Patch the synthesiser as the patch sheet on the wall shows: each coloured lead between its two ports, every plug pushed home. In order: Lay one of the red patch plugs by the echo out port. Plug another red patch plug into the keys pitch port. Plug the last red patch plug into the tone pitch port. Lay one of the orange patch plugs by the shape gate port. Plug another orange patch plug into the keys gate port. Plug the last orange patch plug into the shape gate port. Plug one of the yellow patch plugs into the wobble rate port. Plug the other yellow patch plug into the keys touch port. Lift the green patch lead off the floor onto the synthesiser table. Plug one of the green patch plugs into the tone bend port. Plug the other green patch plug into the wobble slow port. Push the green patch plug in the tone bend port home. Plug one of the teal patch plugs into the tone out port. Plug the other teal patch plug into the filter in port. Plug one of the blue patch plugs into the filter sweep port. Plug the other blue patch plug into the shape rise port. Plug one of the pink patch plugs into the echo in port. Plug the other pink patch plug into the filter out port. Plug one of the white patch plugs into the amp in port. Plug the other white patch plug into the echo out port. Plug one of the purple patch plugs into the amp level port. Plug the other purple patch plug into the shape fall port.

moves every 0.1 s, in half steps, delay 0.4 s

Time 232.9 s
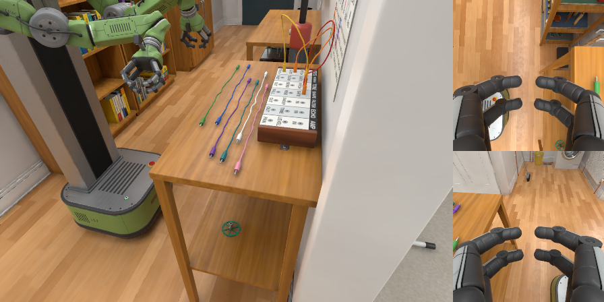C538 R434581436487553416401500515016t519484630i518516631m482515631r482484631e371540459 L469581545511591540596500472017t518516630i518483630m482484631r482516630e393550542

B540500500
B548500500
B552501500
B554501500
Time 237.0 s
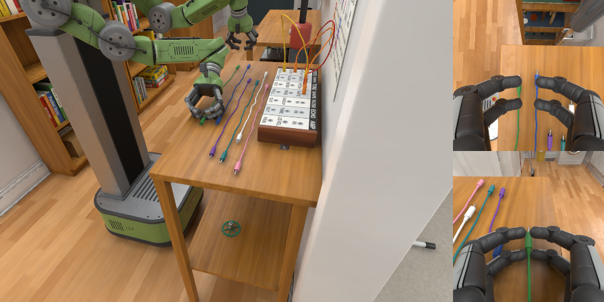C538 R481600423483553417402500520003t519490630i518509631m482510630r482490630e422548447 L517581532511591540596500472017t518516630i518483630m482484631r482516630e441550529

Rt500505499i500494499
Rt500506499
Rt500506498
Rt500504496i500492494m500496498r500504498
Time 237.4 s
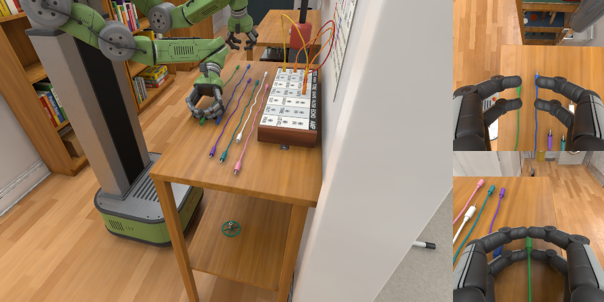C538 R481600423483553417402500520000t519493631i518506632m482510630r482491630e422548447 L517581532511591540596500472017t518516630i518483630m482484631r482516630e441550529

Rt500510491i500482487m500487492r500513492
Rt500516486i500473478m500478485r500522485
Rt500520483i500469472m500473479r500527479
R498494498r500527478
R498486498502500500500m500473478
R500480500508500499500
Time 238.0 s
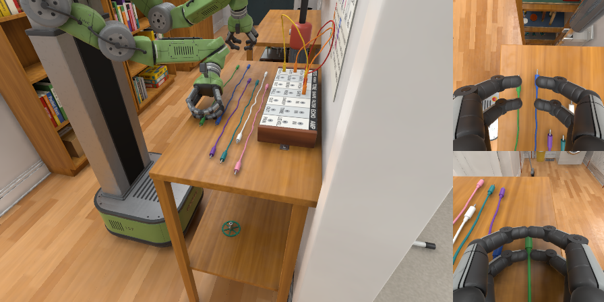C538 R481600423483553417402500520000t519494632i518505632m482509630r482491630e422548447 L517581532511591540596500472017t518516630i518483630m482484631r482516630e441550529

R502478502514500498500
R504480502520500496500
R506482503523500493500
R506484503528500495500
